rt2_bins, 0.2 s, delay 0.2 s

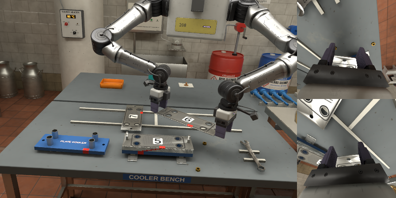R 353 -115 124, -2 -2 -100, -91 42 1, 59. L 489 183 126, 1 2 -100, 91 -41 0, 59. Base. Camera 1378 58 606, -90 -20 -39, -24 97 5

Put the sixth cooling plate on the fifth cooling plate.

0 165 117 128 129 129 152 95 136 124 128 129 127 152 95 128 128 128
